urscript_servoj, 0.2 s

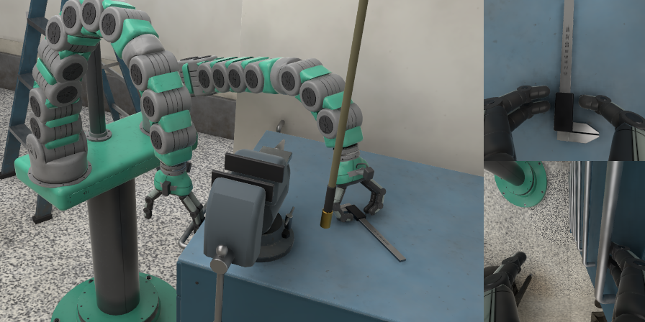R joints 8 7 -8 24 18 21 -33, 557 -219 56, 0 0 -100, 92 38 0, 119, tips 0 -68 145, 12 68 146, -12 68 146. L joints -8 23 -2 1 0 27 77, 919 47 123, 45 -7 -89, -40 -91 -13, 38, tips 0 28 129, 12 -27 130, -12 -27 130. Camera 1394 -989 917, -54 66 -52, 75 66 6
servoj([0.1380, 0.1162, -0.1466, 0.4260, 0.3114, 0.3642, -0.5734]) # right
rq_move(15) # right
set_thumb([0.000, -0.068, 0.145]) # right
set_index([0.012, 0.068, 0.146]) # right
set_middle([-0.012, 0.068, 0.146]) # right
servoj([-0.1416, 0.3933, -0.0355, 0.0166, -0.0020, 0.4742, 1.3355]) # left
rq_move(178) # left
set_thumb([0.000, 0.028, 0.129]) # left
set_index([0.012, -0.027, 0.130]) # left
set_middle([-0.012, -0.027, 0.130]) # left

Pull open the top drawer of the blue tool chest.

servoj([0.1512, 0.1037, -0.1566, 0.4401, 0.3393, 0.3594, -0.6088]) # right
rq_move(32) # right
set_index([0.012, 0.067, 0.146]) # right
set_middle([-0.012, 0.067, 0.146]) # right
servoj([-0.1412, 0.3926, -0.0366, 0.0192, -0.0052, 0.4716, 1.3364]) # left
rq_move(195) # left
set_thumb([0.000, 0.024, 0.129]) # left
set_index([0.012, -0.022, 0.130]) # left
set_middle([-0.012, -0.022, 0.130]) # left
